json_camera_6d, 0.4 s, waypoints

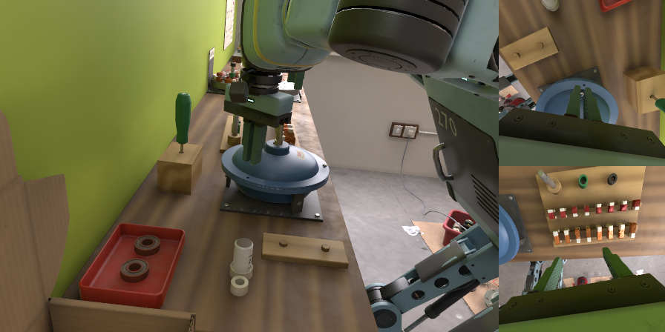R 122 -229 1015, -9 91 41, -11 -42 90, 75. L 5 -19 682, -10 90 42, -79 -33 51, 8. Base. Camera 387, 9 -90 -42
{"right": {"position": [0.122, -0.229, 1.015], "rotation": [-0.990, -0.036, -0.137, -0.109, -0.420, 0.901], "gripper": 0.075}, "left": {"position": [0.005, -0.019, 0.682], "rotation": [-0.599, 0.286, -0.747, -0.794, -0.329, 0.511], "gripper": 0.008}, "base": [0.000, 0.000, 0.000]}

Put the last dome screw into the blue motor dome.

{"right": {"position": [0.122, -0.229, 1.015], "rotation": [-0.990, -0.036, -0.135, -0.108, -0.420, 0.901], "gripper": 0.075}, "left": {"position": [0.004, -0.014, 0.686], "rotation": [-0.544, 0.308, -0.780, -0.833, -0.309, 0.459], "gripper": 0.000}, "base": [0.000, 0.000, 0.000]}
